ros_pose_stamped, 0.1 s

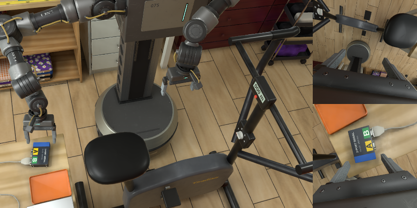R 419 -585 45, 33 -7 -94, -21 -98 0, 92. L 455 -48 307, 0 0 -100, 0 -100 0, 110. Camera 1150 -506 1402, -49 27 -83, 29 95 14
right_pose: {position: {x: 0.4187, y: -0.5853, z: 0.0453}, orientation: {x: 0.979, y: -0.106, z: 0.171, w: 0.017}}
right_gripper: {position: 0.0920}
left_pose: {position: {x: 0.4549, y: -0.0477, z: 0.3068}, orientation: {x: -1.000, y: 0.000, z: 0.000, w: 0.000}}
left_gripper: {position: 0.1100}

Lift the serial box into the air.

right_pose: {position: {x: 0.4266, y: -0.5865, z: 0.0240}, orientation: {x: 0.979, y: -0.106, z: 0.171, w: 0.019}}
left_pose: {position: {x: 0.4550, y: -0.0474, z: 0.3067}, orientation: {x: -1.000, y: 0.000, z: 0.000, w: 0.000}}
